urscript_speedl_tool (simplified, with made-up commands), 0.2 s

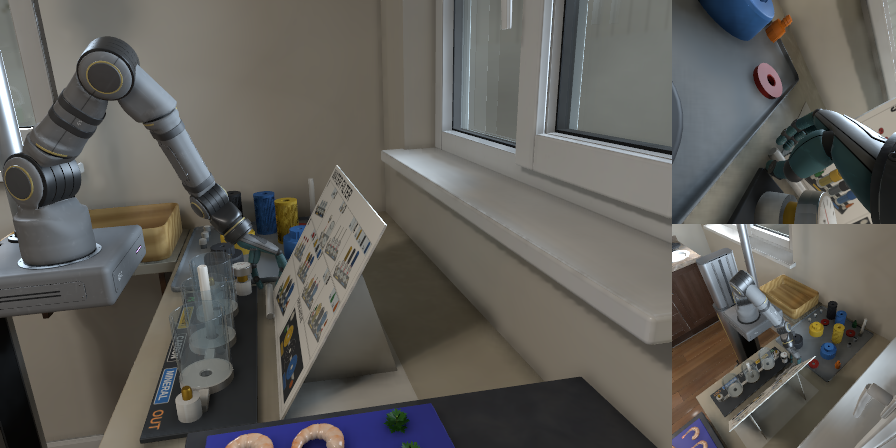R -168 432 994, 4 97 -25, 99 0 14, 25, tips 13 21 104, 17 58 105, 4 60 105. Base. Camera 449, -2 29 96, 100 5 0

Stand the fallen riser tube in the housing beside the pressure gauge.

speedl(in_tool([-0.003, -0.001, 0.006, 0.00, 0.00, 0.00]), a=5)
rq_move(187)
set_thumb([0.000, -0.003, 0.005])
set_index([0.000, 0.005, 0.001])
set_middle([0.002, 0.000, 0.000])
set_base([0.000, 0.000, 0.00])
